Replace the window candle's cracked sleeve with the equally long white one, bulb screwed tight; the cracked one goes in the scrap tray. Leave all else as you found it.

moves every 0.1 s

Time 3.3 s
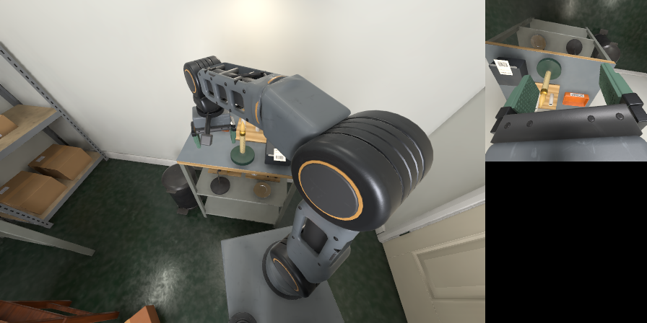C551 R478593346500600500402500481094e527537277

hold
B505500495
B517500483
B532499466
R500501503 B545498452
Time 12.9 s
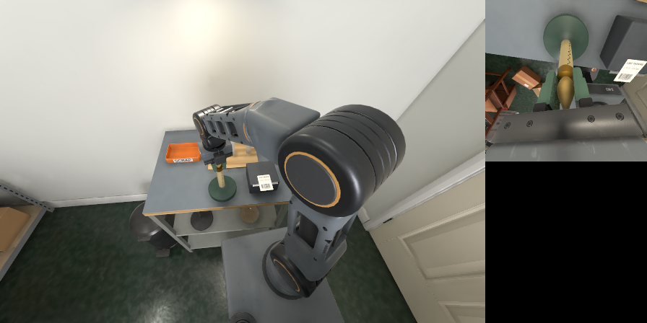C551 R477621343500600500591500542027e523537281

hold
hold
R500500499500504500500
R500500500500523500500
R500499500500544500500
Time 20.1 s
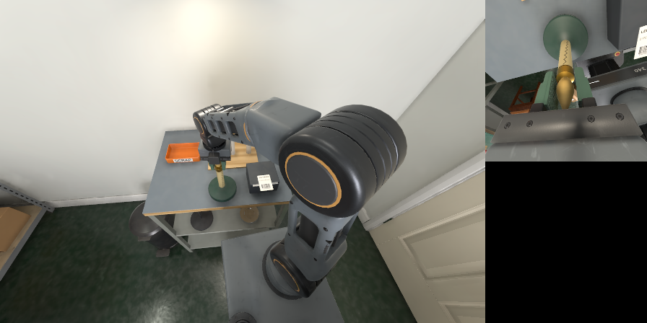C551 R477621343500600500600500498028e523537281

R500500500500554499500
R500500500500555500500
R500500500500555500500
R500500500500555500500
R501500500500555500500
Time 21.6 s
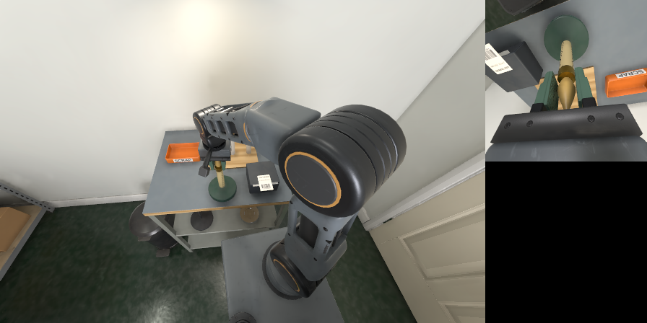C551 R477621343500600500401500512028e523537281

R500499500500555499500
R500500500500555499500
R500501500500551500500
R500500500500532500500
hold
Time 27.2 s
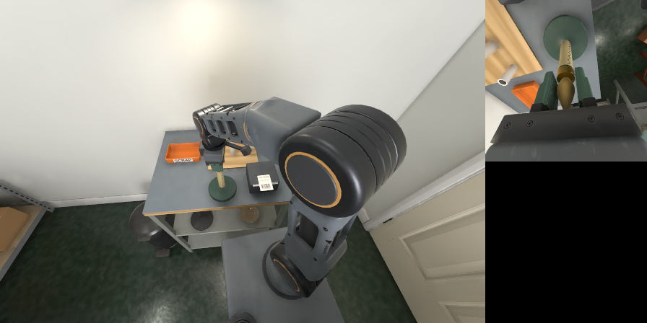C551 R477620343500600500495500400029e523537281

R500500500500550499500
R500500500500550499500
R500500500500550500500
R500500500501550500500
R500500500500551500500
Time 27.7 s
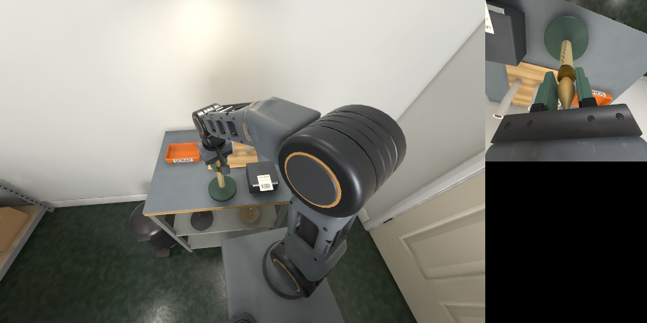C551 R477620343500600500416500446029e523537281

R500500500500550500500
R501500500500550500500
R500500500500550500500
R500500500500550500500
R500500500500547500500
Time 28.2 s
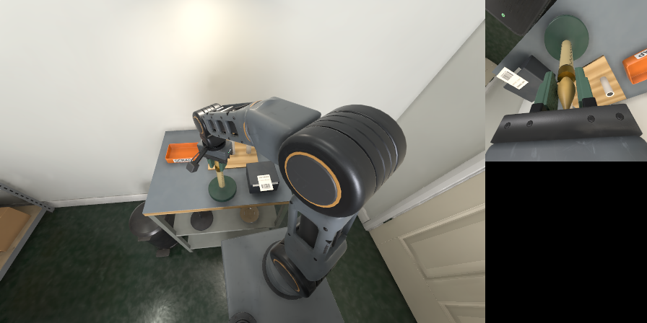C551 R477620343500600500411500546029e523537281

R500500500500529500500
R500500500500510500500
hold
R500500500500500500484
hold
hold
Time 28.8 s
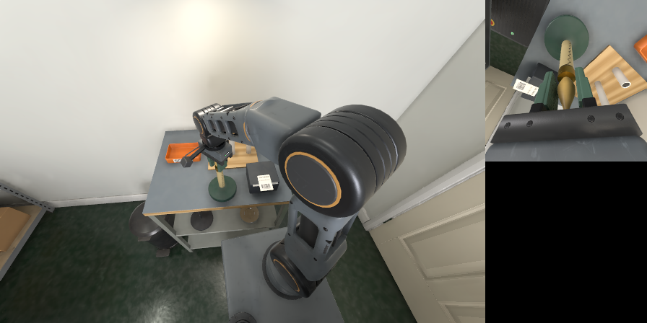C551 R477620343500600500421500561029e523537281

hold
hold
hold
R501500500500496500500
R501499500500477500500
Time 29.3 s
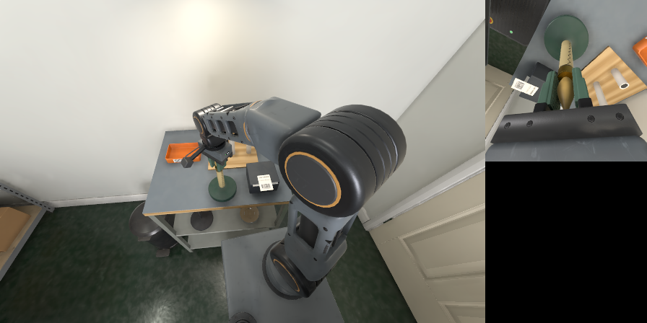C551 R477620343500600500419500559022e524537281

R501499500500457500500
R501499500500448500500
R501499500500447500500
R500499500500447500500
R500499500500446500500
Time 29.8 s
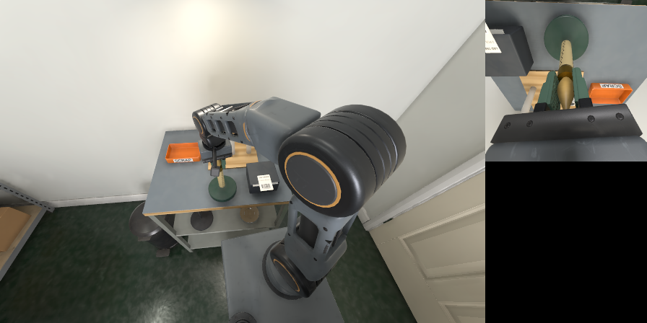C551 R477620343500600500408500461022e523537281

R500499500500447500500
R500499500500448500500
R501499500500448500500
R501499500499447500500
R501499500499447500500
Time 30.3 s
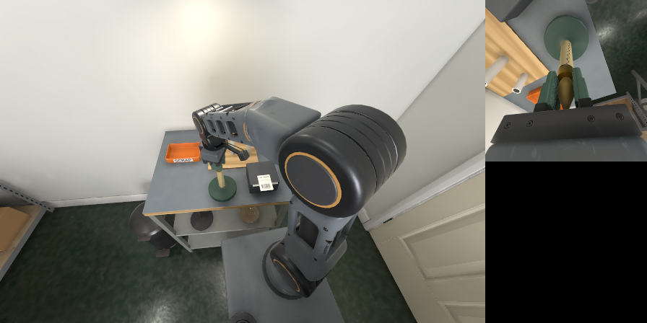C551 R477620343500600500473500404022e524537281

R500499500499447500500
R500499500499447500500
R500499500499447500500
R501499500499447500500
R501499500499447500500
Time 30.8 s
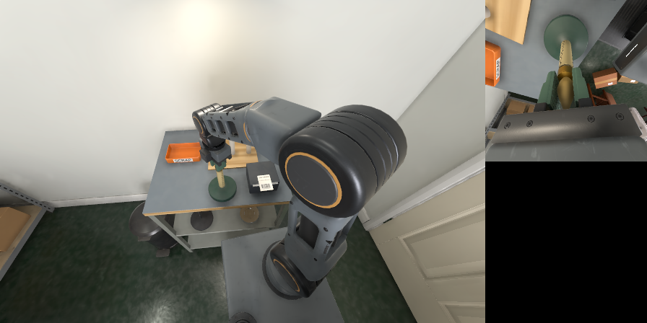C551 R477620343500600500575500434022e524537281

R501499500499446500500
R501498500500445500500
R501497500500446500500
R501496500500449500500
R500496500500468500500
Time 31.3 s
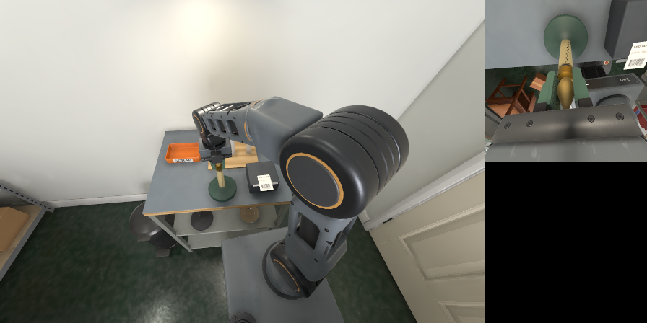C551 R477619343500600500597500524022e524537280

R500499500
R500500500500498500500
hold
hold
R500492500500502500500
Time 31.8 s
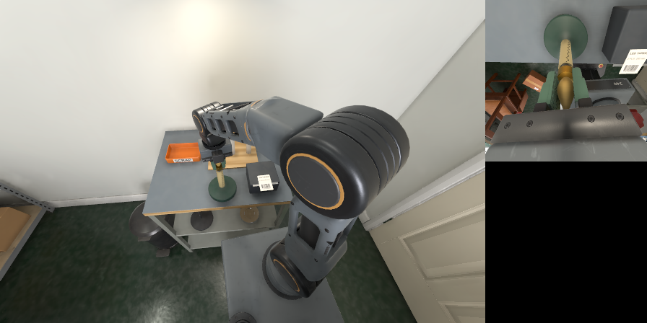C551 R477619343500600500596500528022e524537280

R498486501500505500500
R486492505500508500500
R473504509499510500500
R465515512500513500500
R463521512500516500500
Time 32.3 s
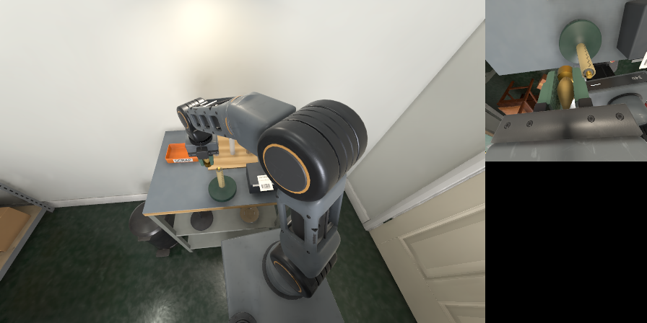C551 R467618346500600500599500512022e518539286

R467528512500517500500
R473534510500518500500
R480539507501518501500
R486543504501517501500
R493547502500516500500
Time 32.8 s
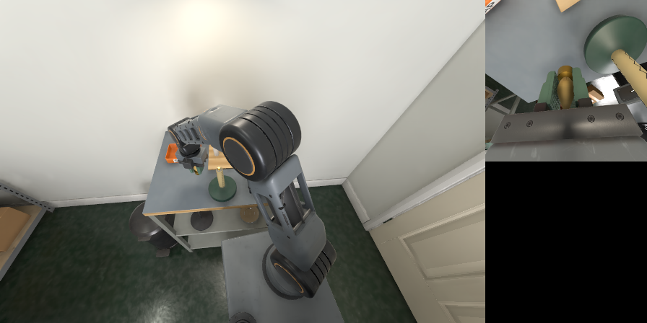C551 R453640351500600500597500476022e504547298

R497547501500515500500
R499539500501512500500
R500529500501509500500
R501519500500505501500
R501511500
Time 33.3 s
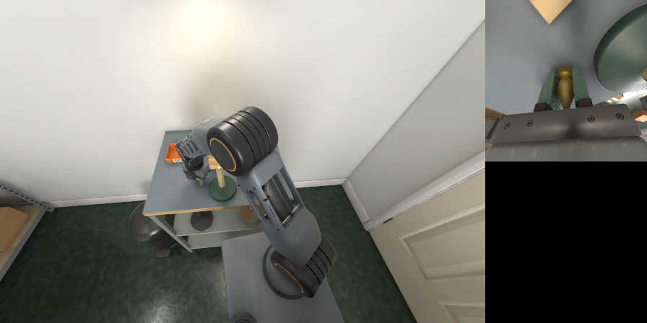C551 R452658352500600500592500460022e498554304

R501505500500500500500
R500502500
hold
hold
R500502500500500500524
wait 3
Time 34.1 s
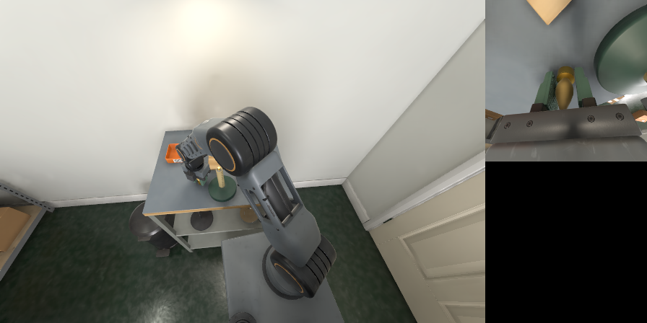C551 R452658352500600500591500460033e497554305

hold
hold
R500494501503500498500
R501485502509502494500
R502477502513503492500
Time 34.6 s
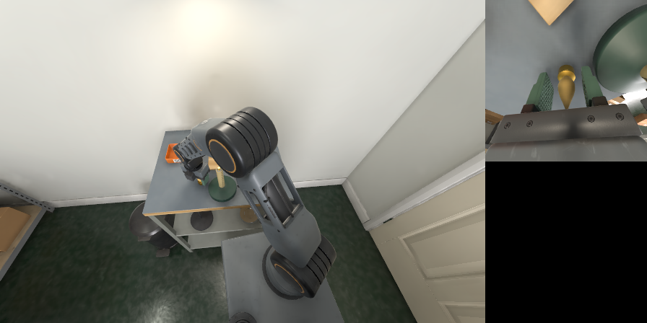C551 R453657352502600503591499459046e497553303

R502473503515503491500
R503473502516503490500
R504477499515503490500
R506482497516503490500
R508489495516503490500
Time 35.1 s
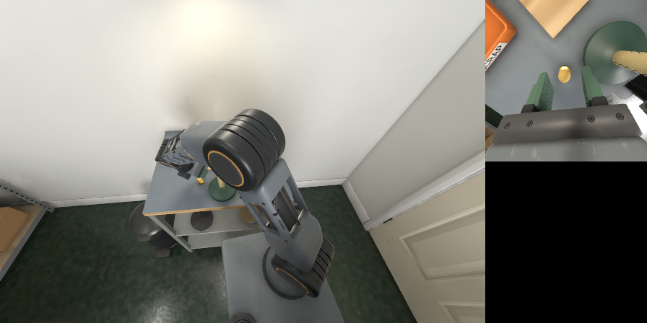C551 R455643352523591534588495452046e498548294

R510493493516503490500
R511495491516504490500
R512496490516504490500
R512497489515503490500
R513496489515503490500
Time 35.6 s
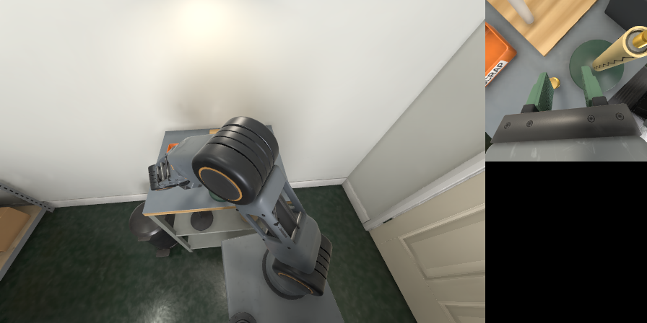C551 R461640347542571556583494445046e495548288

R512496489516504490500
R512496489516504490500
R512496489516503490500
R512496489516503490500
R512495488516504490500
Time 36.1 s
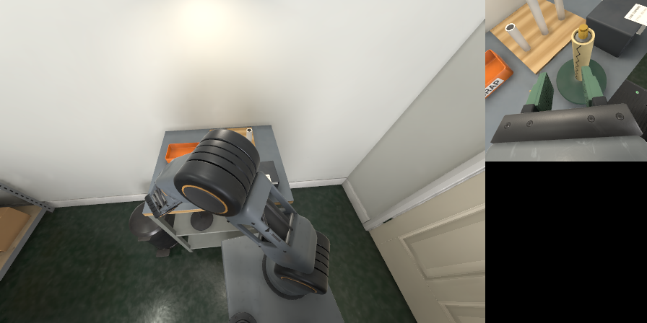C551 R467637340557542571578497438046e489551285

R511496489514504491500
R509496491512503492500
R506497494508502495500
hold
R501500500501500499500
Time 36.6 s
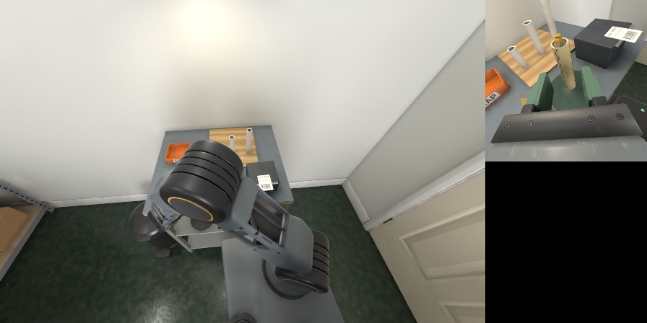C551 R471635336564521574575500434046e484555284

hold
R500500500
R504501504
R510503513
R514504518
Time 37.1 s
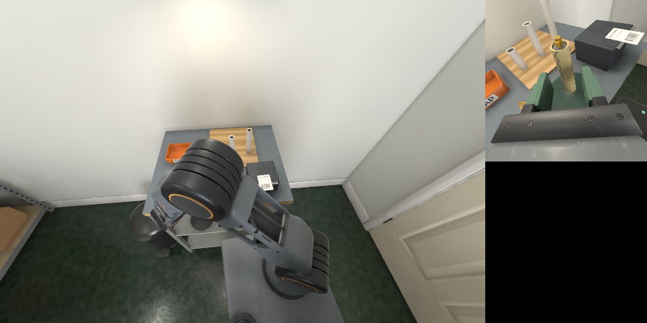C551 R473636339564520574575500434046e484555286

R515504517
R510503512499500501500
R504502505
R501500501500500500500
hold
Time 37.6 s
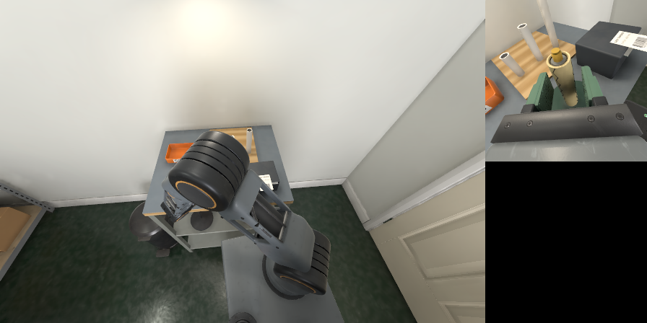C551 R478637344564521573575500434046e486555289

R500500500500500500473
hold
hold
hold
hold
hold
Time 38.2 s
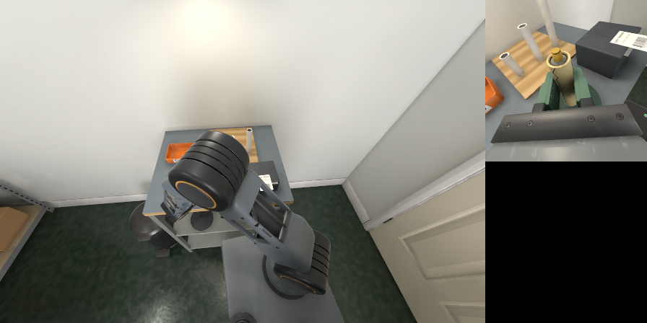C551 R478637344564521573575500434024e486555289

hold
hold
R500500500500500500494
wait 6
R500486500
R500472500
R501465500
R500463501
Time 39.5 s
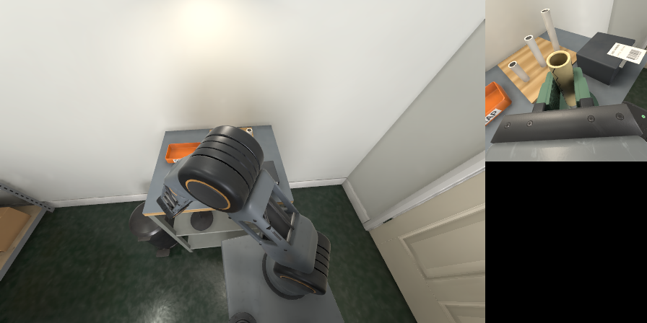C551 R478627344564522573575500434024e492549286

R499461501
R499461500
R500462500
R499465501500500501500
R496477504498502506500
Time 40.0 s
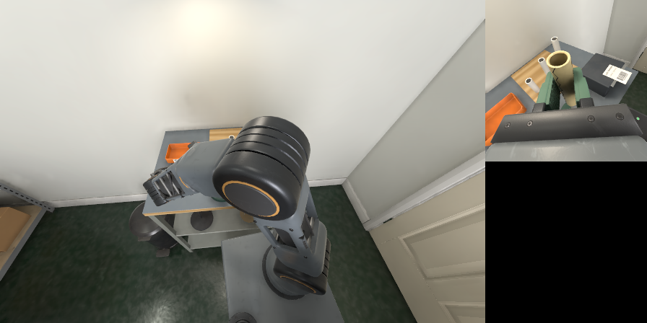C551 R478606344564522573575500434024e505542281

R491492508495505511500
R487506513493506514500
R484515517492507515500
R483518518492506514500
R482518518492506515500
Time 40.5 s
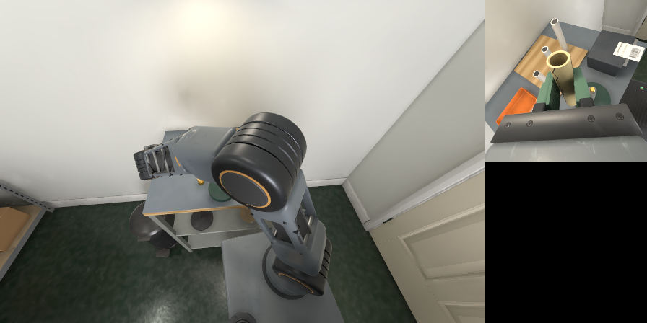C551 R471609351563547562566509425024e503544285

R482518517493506515500
R482518517493506515500
R482518517493506515500
R482517517492506515500
R481517518492506515500
